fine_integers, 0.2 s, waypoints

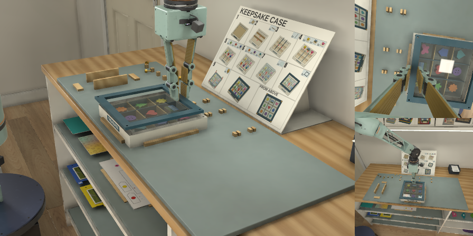R 12 -869 86, 0 1 -100, -77 64 1, 20. Base. Camera -1074 -1293 546, 84 33 -43, 37 -93 0
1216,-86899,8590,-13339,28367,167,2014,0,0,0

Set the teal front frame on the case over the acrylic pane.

1249,-87787,7697,-13364,28428,-44,900,0,0,0
